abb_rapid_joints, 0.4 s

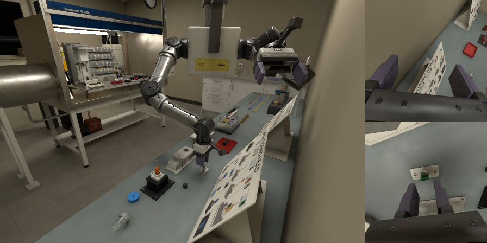R joints 54 19 -85 75 58 -75 3, 519 -74 909, 0 0 -100, 83 -56 0, 30. L joints 69 22 -54 92 24 -77 48, 704 99 1324, 85 -8 -51, -9 -100 0, 94. Torso joints 534. Base. Camera 1186 -161 1394, -92 -1 -39, -2 100 1
T_ROB_R: MoveAbsJ [54.0,19.1,-84.8,75.4,58.4,-75.2,2.8], vmax, fine, tool0;
T_ROB_R: g_MoveTo 30.0;
T_ROB_L: MoveAbsJ [68.6,22.1,-54.4,92.3,23.8,-76.7,47.7], vmax, fine, tool0;
T_ROB_L: g_MoveTo 94.0;
Set_torso [534.1];
Set_base [0.0,0.0,0.0];

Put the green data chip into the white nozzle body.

T_ROB_R: MoveAbsJ [53.7,19.1,-84.9,75.0,58.2,-74.8,2.5], vmax, fine, tool0;
Set_base [-0.1,0.1,0.0];
